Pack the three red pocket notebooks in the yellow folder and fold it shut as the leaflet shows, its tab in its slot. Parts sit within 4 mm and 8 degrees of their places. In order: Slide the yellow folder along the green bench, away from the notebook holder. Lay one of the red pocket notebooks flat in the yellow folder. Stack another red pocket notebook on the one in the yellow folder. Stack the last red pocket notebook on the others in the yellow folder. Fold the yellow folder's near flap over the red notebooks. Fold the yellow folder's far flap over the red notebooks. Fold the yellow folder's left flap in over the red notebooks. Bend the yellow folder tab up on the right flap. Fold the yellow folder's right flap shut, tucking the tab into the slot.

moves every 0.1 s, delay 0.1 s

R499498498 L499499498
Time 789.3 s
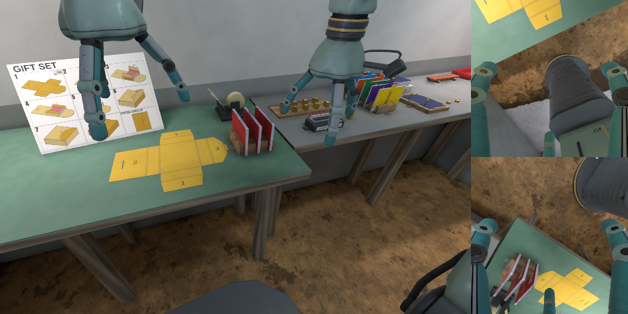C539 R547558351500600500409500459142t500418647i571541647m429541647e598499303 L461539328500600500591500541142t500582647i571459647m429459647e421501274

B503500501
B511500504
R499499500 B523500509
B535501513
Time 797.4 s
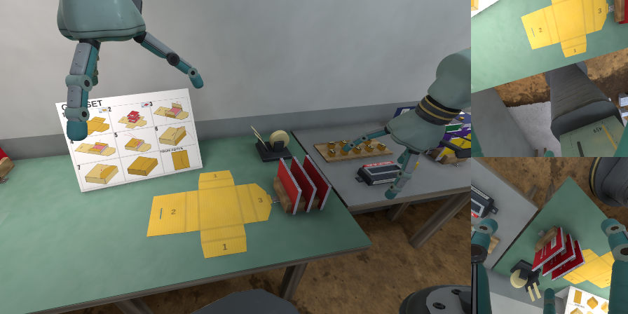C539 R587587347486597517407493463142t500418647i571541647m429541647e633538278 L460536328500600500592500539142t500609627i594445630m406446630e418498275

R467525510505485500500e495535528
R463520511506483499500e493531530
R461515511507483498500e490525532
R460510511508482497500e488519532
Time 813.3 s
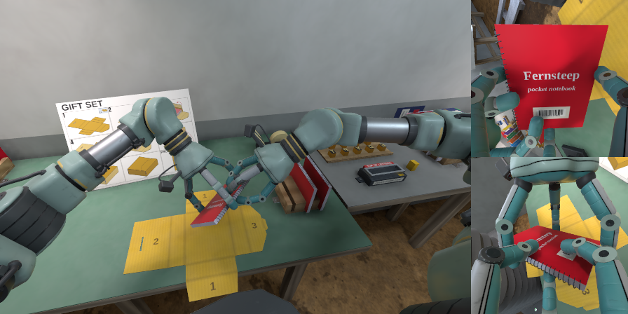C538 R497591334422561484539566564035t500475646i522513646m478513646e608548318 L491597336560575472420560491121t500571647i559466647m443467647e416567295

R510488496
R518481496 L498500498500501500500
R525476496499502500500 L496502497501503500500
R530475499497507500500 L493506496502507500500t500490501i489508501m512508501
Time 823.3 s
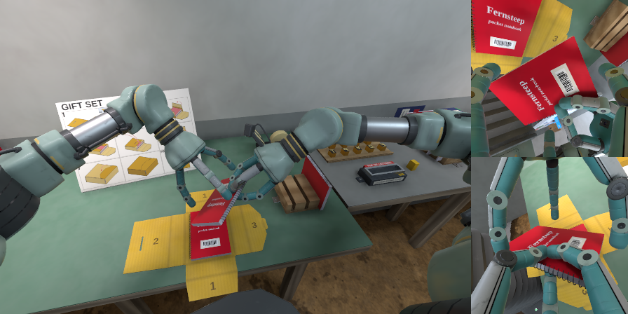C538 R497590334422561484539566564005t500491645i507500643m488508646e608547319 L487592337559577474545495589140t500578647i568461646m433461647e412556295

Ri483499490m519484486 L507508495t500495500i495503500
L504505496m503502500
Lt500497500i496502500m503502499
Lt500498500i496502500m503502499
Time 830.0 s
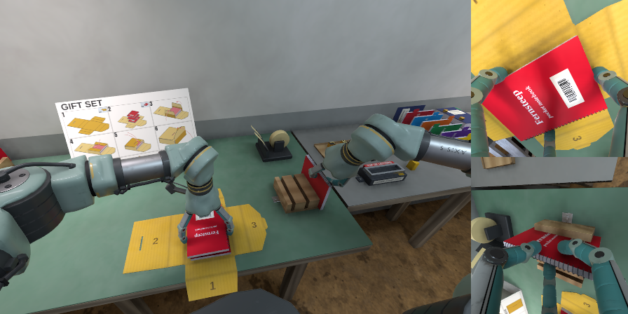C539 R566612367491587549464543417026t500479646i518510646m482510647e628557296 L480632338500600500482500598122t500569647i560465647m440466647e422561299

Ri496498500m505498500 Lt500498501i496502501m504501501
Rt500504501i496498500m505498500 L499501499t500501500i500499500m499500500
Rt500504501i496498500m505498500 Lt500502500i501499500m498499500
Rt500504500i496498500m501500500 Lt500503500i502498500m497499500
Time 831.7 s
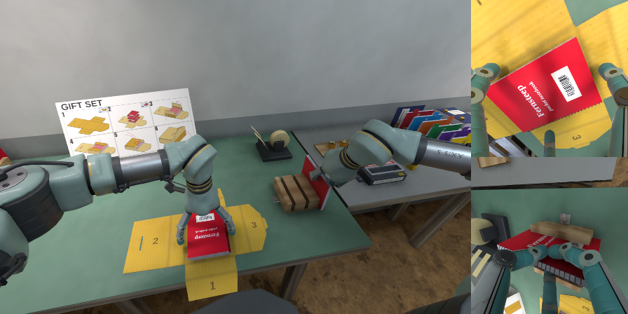C539 R566614367491587549464543417007t500489645i508502644m488508647e628557296 L479629338500600499481501598141t500578647i568461647m432461647e422561299

R499481499t499510495i490503496 L481471492492485496500
R499471498t499509495m518486487 L478472492490483496500
R497462497501499499500 L478472492489481495500
R492459494502496499500t499510495i489503496m519485487 L479474492489480495500
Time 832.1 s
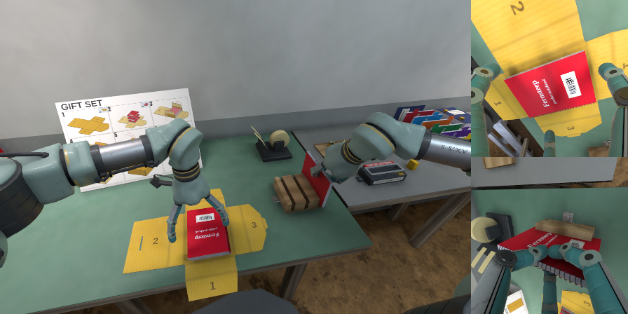C539 R566609367491587549464543417006t500490645i508502644m488508647e628557296 L474621336505599491467510594141t500578647i568461647m432461647e417556297

R485461491504491499500t499512493i487502494m521483484 L482474493489480495500
R476469487508482499500t499513493i485501493m523482482 L484475494489480496500
R469477484512474498500t499513493i485502493m522482483 L486476495489481496500
R465484483516465498500t499512493 L488477496489481496500
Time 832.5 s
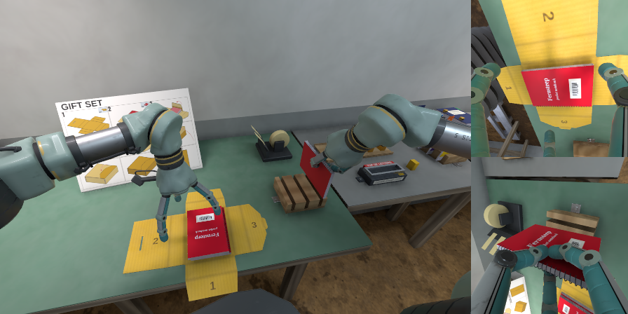C539 R562598365486584552473547416006t500490645i507502644m487508647e628556296 L469613334512597481449522583141t500578647i568461647m432461647e412554295

R463488483518458498500t499512493 L490478496489481495500
R462490483520453498500t500513493i485493490m523486485 L493478497489480495500
R461490483521451497500 L494479498489480495500
R460492480522449497500 L497480499489480495500
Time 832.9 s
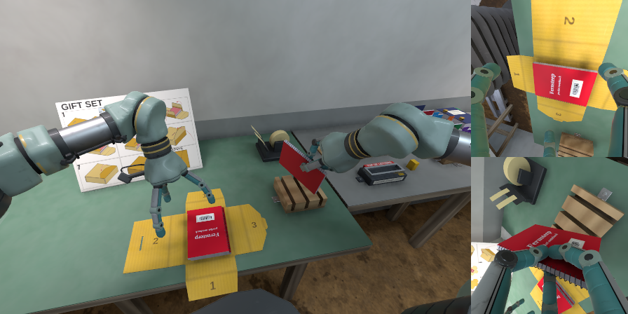C538 R547591360465575556511562423005t500491645i507501643m488508647e628554292 L464604333522594474434534567141t500578647i568461647m432461647e407550293

R459492478523449497500 L499480500489480495500
R458494475523449498500e501506498 L502481501489480495500e500501501
R458494474523449498500i484496491m521484485 L504482501489481496500e504505502
R458495475523449498500 L506483502489481496500
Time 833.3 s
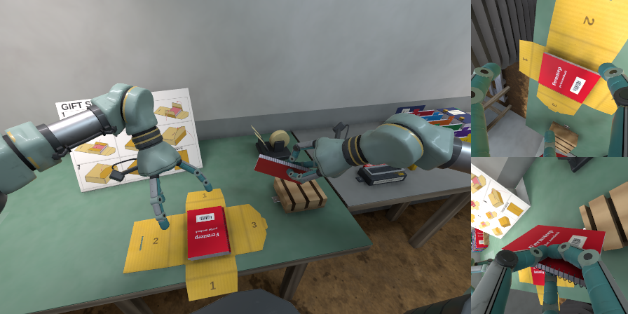C538 R534590353440565546547576455005t500491645i507500643m489509647e629554289 L464598333533589469424544547141t500578647i568461647m432461647e406549292

R458495477523449498500 L508483502489481496500
R457497478523449498500i484497491m520483485 L510485504489480495500
R457498479522449497500 L512485504489480495500
R456498479522449497500 L515486505489480495500
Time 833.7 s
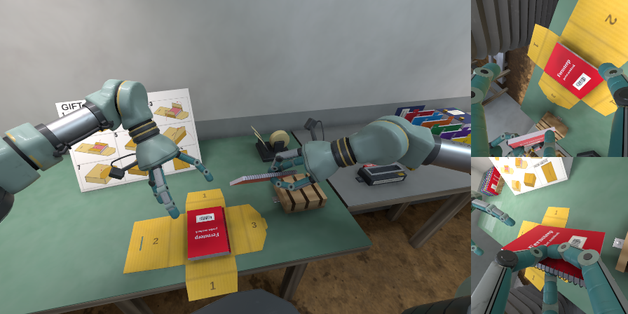C539 R524592347423559523561579502005t500491645i507500643m489509647e629557294 L469596335543584466419552526141t500578647i568461647m432461647e409554294

R456498480522450497500e467485549 L517486506489481495500e506506503
R456499479520455498500t500513492i483498491m520482485e465484548 L520487506490482495500e510508506
R457500479517462499500e463484545 L522487507491483496500e514508506
R462501480512472499500 L524488507492485497500
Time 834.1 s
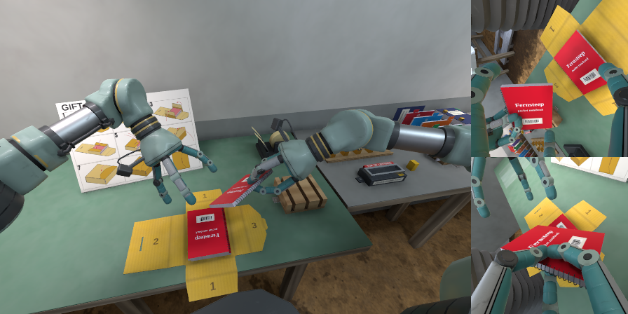C538 R507590340420560495550572548005t500491645i507500643m488508647e618551307 L472590337554578467418558503141t500578647i568461647m432461647e408554293

R468501483508482500500 L524489507493487497500
R477500487504490500500 L520491506495490497500
R485500491502495500500i483499490 L516493504496493498500
L509495502
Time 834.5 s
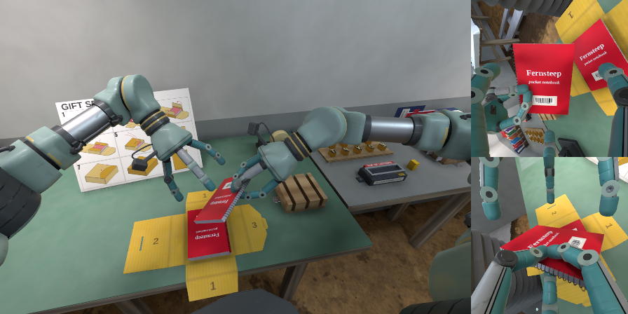C538 R498590335422561484539567563004t500491645i507500643m488508647e610548317 L479586339560574469421559488141t500578647i568461647m432461647e412555295

hold
hold
Ri483500491m520481484
hold
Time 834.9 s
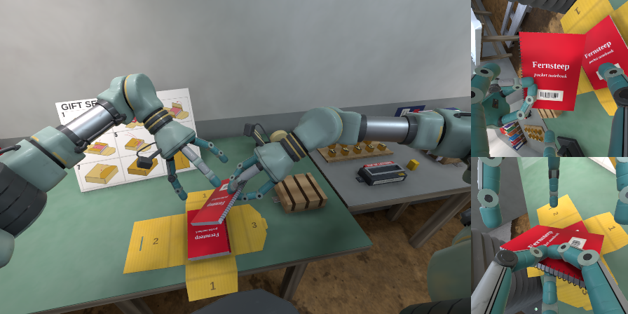C538 R497590334423561484539566564004t500491645i507501643m488508647e608547319 L481586340561573469421560485141t500578647i568461647m432461647e414556296

hold
L503502497501500500500
L506505495502500501500
L512511493503501502500
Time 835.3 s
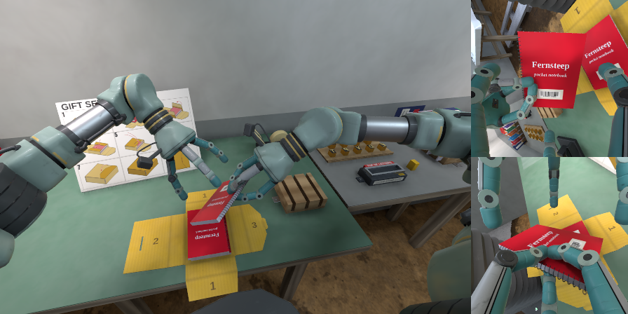C538 R497590334423561484539566564004t500491645i506501643m487507647e608547319 L481586340561573470421560485141t500578647i568461647m432461647e414556296

L517515491504501503500
L520519490504501503500
L520520490504501503500
L516517491
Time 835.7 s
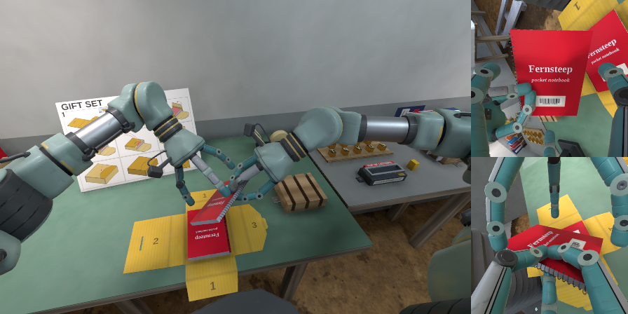C538 R497590334423561484539566564004t500491645i506501643m487507647e608547319 L486591338559576472419558488141t500578647i568461647m432461647e415559296

L512514492t500496499i496502500m504502500
Ri483501491 L507508494t500495499
L504505496i496502500m504502500
Lt500497500i496502500m504502500
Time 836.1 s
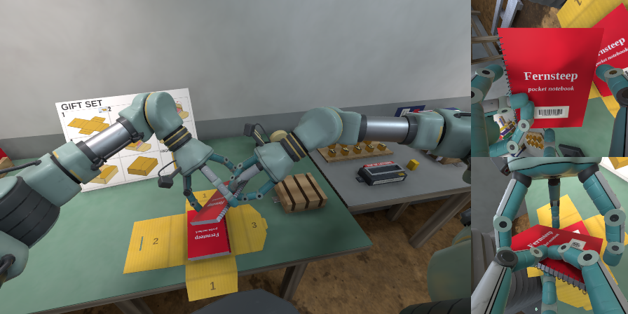C538 R497590334423561484539566564004t500491645i506501643m487507647e608547319 L490596336558577473419557489133t500574646i564463647m436463647e415562296

Ri486494490m524487484 Lt500497500i496502500m504502500
Li496502500m504502500
Lt500497500i496502500m504502500
Lt500501500i499501500m501501500
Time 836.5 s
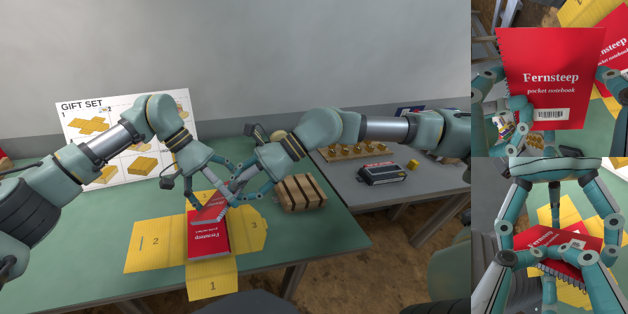C538 R497590334423561484539566564004t500491645i506501643m487508647e608547319 L491596336558577473419557489125t500571646i560465646m440465646e416563296

Lt500496501i494504501m506504501
Lt500492502i488507502m512507502
Rt500512493m523485485 Lt500489502i486509502m515508502
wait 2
Rt500506497i492497496m512492494
Rt500501500i499500500m501500500
Rt500499500i501501500m499501500
Rt500498500i502502500m498501500
Rt500496499i503502499m498502499
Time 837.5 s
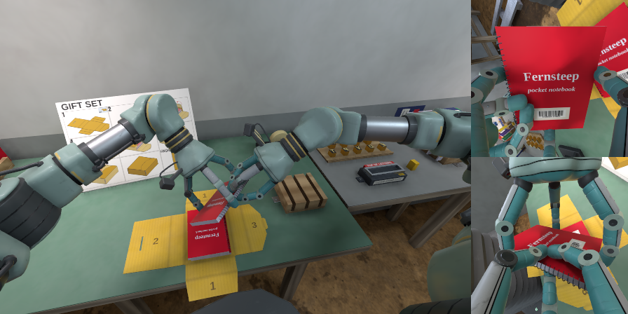C538 R497590334423561484539566564008t500489646i508501644m485509648e608547319 L490596336558577473419557489122t500570647i559466647m441466647e416563296

Rt500491500i508505501m494503499
Rt500486501i511508503m492504499
Rt500489501i510508503m495503499
Rt500494501i507506502
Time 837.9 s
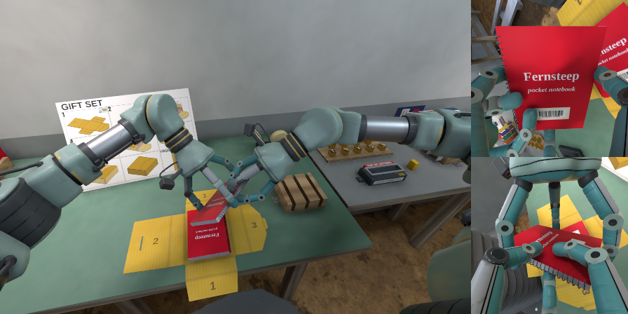C538 R497590334423561484539566564026t500478646i516507645m479512647e608547319 L490596336558577473419557489121t500570647i559466647m441467647e416563296

Ri504504501
hold
R501497498m500499500
R505494497
R511488496
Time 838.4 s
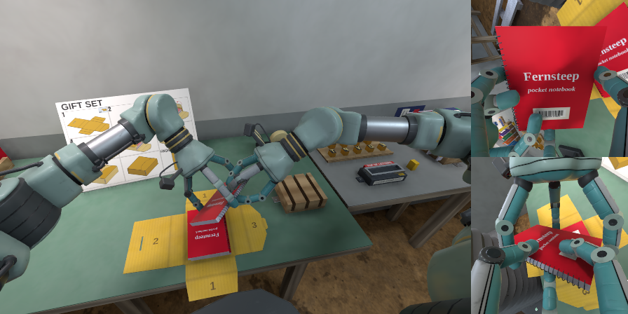C538 R497590334423561484539566564034t500475646i521512646m478513646e608547319 L490596336558577473419557489121t500570647i559466647m441467647e416563296

R517482496500501500500 L498499498501501500500
R523478497500502499500 L496501497501503500500
R525478501498507497500 L493505496503506500500
R524483506495513494500 L490508496504512500500
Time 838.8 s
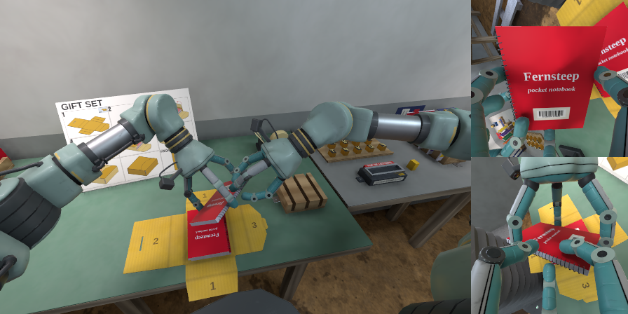C538 R501586334422561484539566564034t500475646i521512646m478512646e612547315 L490596336557577473419557490121t500570647i559466647m441467647e415563296

R520491513491522491500 L488511496507520499500
R515498519487530488500 L487512496511529498500
R512504523484537485500 L488513496514538498500
R510508526482542483500 L489512495517544497500
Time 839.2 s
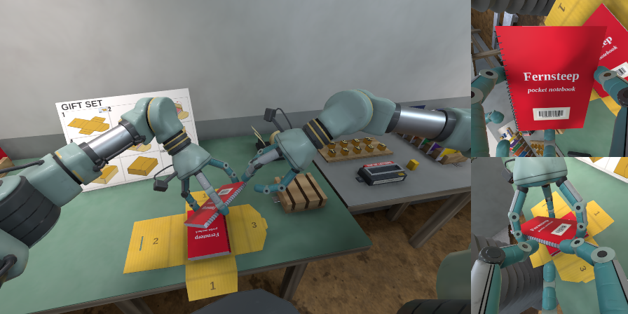C538 R508583337425566493555567550034t500475646i521512646m478512646e616546311 L487600335553579468419558507121t500570647i559466647m442467647e416562296

R509511526482545481500e484481515 L490512495518548497500i487509502m512508502
R509513527481547481500e477478520 L490512495519550497500
R509514527481548480500e473475523 L491513495519551497500
R509516528481548481500 L492513496519551497500
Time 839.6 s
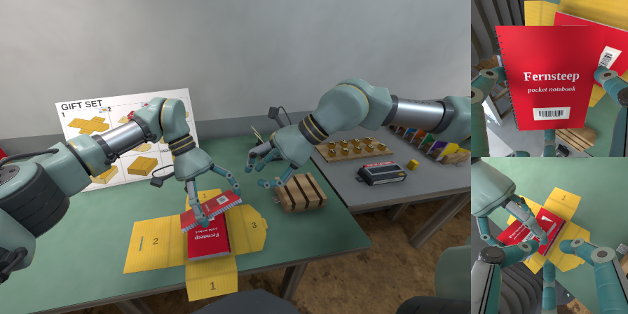C539 R515590346440579510580560507034t500475646i521512646m478512646e615545314 L486607335538584461435555553121t500571647i559466647m441467647e424559299

R508519528481548480500 L493513495519551498500
R508521529481548480500 L494512495519551498500
R508524529481547480500 L495512495519552498500
R508526529481547480500 L495512495519551497500
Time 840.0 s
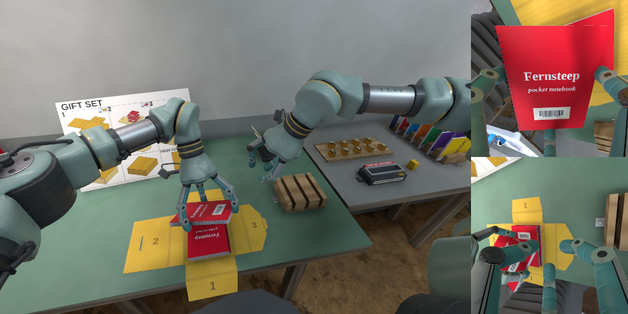C538 R515593355464592516581539456034t500475646i521512646m478512646e602535321 L481609333520591463475542587121t500571647i559467647m441467647e426552299

R508527527482545481500 L496513495519551497500
R508526525484542482500e452494526 L496513495519551497500
R506522520487535485500e459497521 L497513495518550497500
R505516514491525489500 L498513495517547497500
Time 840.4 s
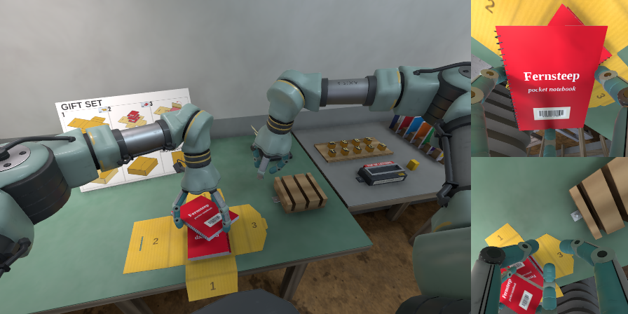C538 R519601364489599507555512417034t500475646i521512646m478512646e589532330 L479613333506597475526523594121t500571647i559467647m441467647e425549299

R503509508495516494500 L499512495515541498500
R502504503497508497500 L500512495512533498500e491506498
L500510496509525499500
L500508497506517499500
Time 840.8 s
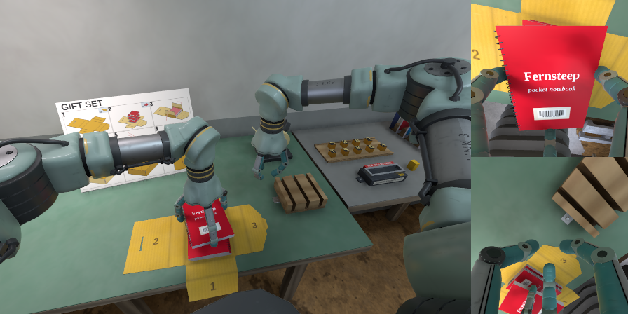C538 R521606367499600500535500406034t500475646i521512646m478512646e582532333 L479618332500600490566508575121t500571647i559467647m441467647e422548298

R499499499 L500505498504510499500
hold
hold
hold
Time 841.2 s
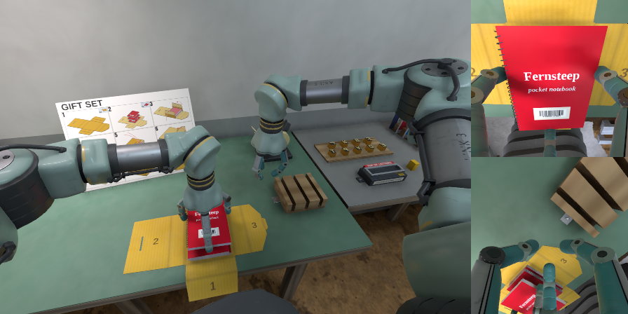C538 R521606368500600499534500406034t500475646i521512646m478512646e581532334 L479621332500600495577503564121t500571647i559467647m441467647e420550297

hold
Rt500497501i503502501m497502501
Rt500484505i515509505m486508505 Li488509502
Rt500465505i532519505m468519505
Rt500454500i541524500m458525500
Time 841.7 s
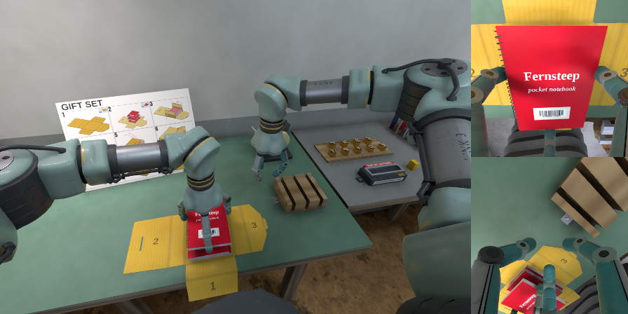C538 R521606368500600500535500406051t500466650i529517649m471516649e581532334 L479621332500600496577503564121t500571647i559467647m441467647e420550297

Rt500461496i537521496m463521496
Rt500476495
Rt500487497
hold
